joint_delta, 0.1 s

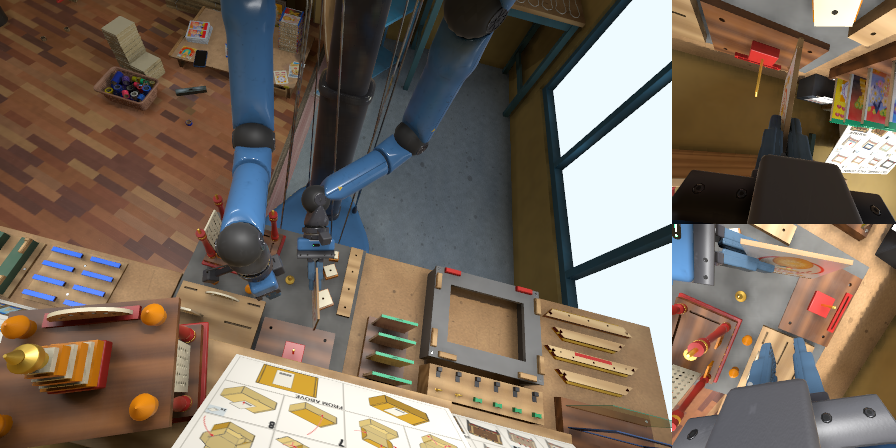R joints -16 28 87 12 -111 -105, 565 -31 1067, 0 20 -98, 81 57 11, 23. L joints -42 -6 92 -57 -60 -104, 500 61 957, 83 24 -50, -28 96 0, 9. Torso joints 828. Base. Camera 764 65 1822, -47 1 -89, -22 97 13

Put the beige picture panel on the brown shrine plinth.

R477516473488499427500 L502496505502508492491 B500500500
